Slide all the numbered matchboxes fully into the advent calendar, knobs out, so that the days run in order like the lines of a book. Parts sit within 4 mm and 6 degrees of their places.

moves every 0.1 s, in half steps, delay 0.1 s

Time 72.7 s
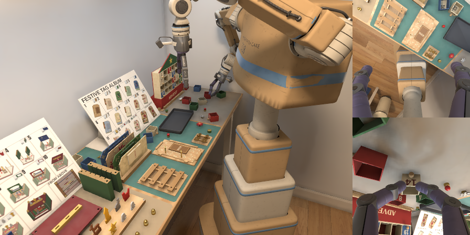C531 R549659593452587488523500403019t500481645i500517646e567547606 L503579455500600500486500599126t500575646i500426647e532503410

Rt500499501
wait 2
R492516497
R479544493
R475550490
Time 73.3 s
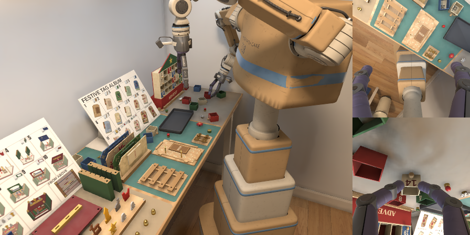C531 R547662593451587489523500403022t500480646i500519647e570550606 L503579455500600500486500599126t500575646i500426647e532503410

R479538491t500502500i500498500
R489520494t500505500i500495500
R496508497t500505500
R500500498t500505500i500495500
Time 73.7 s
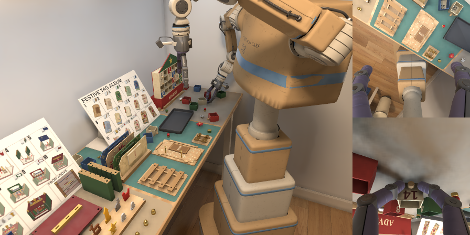C531 R543670592451586488523500403017t500483646i500516647e573554605 L503579455500600500486500599126t500575646i500426647e532503410

Rt500505500i500495500
Rt500505500i500495500
Rt500503500i500495500
Rt500503499i500495498
